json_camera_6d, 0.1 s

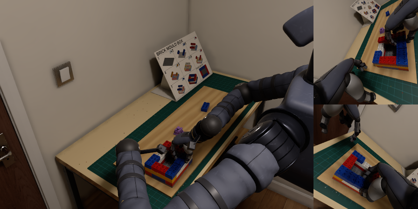R 97 211 1086, 3 84 55, -82 -30 50, 26, tips 15 26 124, 23 66 125, 7 66 125, -10 42 56, -22 42 51. L -75 240 1002, 4 83 55, 13 54 -83, 76, tips 15 -1 124, 24 -92 126, 6 -92 125, -10 -40 66, -22 -39 60. Camera 852, -4 -84 -55
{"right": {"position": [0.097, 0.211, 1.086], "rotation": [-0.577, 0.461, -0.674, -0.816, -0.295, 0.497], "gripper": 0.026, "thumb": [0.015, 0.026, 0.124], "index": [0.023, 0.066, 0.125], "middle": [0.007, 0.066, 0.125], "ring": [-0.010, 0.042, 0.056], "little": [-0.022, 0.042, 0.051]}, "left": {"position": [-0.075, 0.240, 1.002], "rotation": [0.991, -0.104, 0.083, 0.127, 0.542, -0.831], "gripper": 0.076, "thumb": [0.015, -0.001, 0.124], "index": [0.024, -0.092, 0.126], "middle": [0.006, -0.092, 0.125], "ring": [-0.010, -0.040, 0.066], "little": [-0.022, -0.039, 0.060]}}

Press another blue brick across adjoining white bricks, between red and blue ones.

{"right": {"position": [0.098, 0.224, 1.095], "rotation": [-0.578, 0.463, -0.673, -0.816, -0.293, 0.499], "gripper": 0.011, "thumb": [0.018, 0.056, 0.112], "index": [0.021, 0.050, 0.120], "middle": [0.006, 0.053, 0.120], "ring": [-0.010, 0.042, 0.057], "little": [-0.022, 0.042, 0.050]}, "left": {"position": [-0.075, 0.240, 1.002], "rotation": [0.991, -0.104, 0.083, 0.126, 0.541, -0.831], "gripper": 0.076, "thumb": [0.015, -0.001, 0.124], "index": [0.024, -0.092, 0.125], "middle": [0.006, -0.092, 0.125], "ring": [-0.010, -0.040, 0.066], "little": [-0.021, -0.039, 0.060]}}
